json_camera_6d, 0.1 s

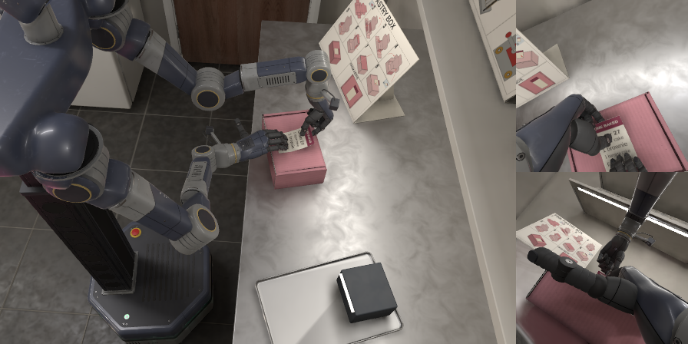R 51 -83 1339, 66 14 74, 66 -57 -48, 55, tips 123 11 38, 21 80 126, 4 82 125, -12 81 121, -27 83 109. L 153 -119 1307, -49 68 55, -79 -7 -61, 9, tips 15 -30 125, 15 -63 126, 7 -44 74, -10 -40 66, -21 -39 59. Base. Camera 1130, 2 -55 -83
{"right": {"position": [0.051, -0.083, 1.339], "rotation": [-0.354, -0.808, 0.471, 0.662, -0.572, -0.484], "gripper": 0.055, "thumb": [0.123, 0.011, 0.038], "index": [0.021, 0.080, 0.126], "middle": [0.004, 0.082, 0.125], "ring": [-0.012, 0.081, 0.121], "little": [-0.027, 0.083, 0.109]}, "left": {"position": [0.153, -0.119, 1.307], "rotation": [0.376, 0.734, -0.565, -0.789, -0.065, -0.611], "gripper": 0.009, "thumb": [0.015, -0.030, 0.125], "index": [0.015, -0.063, 0.126], "middle": [0.007, -0.044, 0.074], "ring": [-0.010, -0.040, 0.066], "little": [-0.021, -0.039, 0.059]}, "base": [0.000, 0.000, 0.000]}

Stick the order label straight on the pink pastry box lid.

{"right": {"position": [0.050, -0.078, 1.344], "rotation": [-0.351, -0.812, 0.466, 0.680, -0.563, -0.470], "gripper": 0.040, "thumb": [0.123, 0.011, 0.038], "index": [0.020, 0.077, 0.125], "middle": [0.004, 0.068, 0.122], "ring": [-0.013, 0.081, 0.122], "little": [-0.027, 0.083, 0.109]}, "left": {"position": [0.158, -0.120, 1.307], "rotation": [0.376, 0.734, -0.565, -0.789, -0.065, -0.610], "gripper": 0.009, "thumb": [0.015, -0.030, 0.125], "index": [0.015, -0.063, 0.126], "middle": [0.006, -0.044, 0.074], "ring": [-0.010, -0.040, 0.066], "little": [-0.021, -0.039, 0.059]}, "base": [0.000, 0.000, 0.000]}
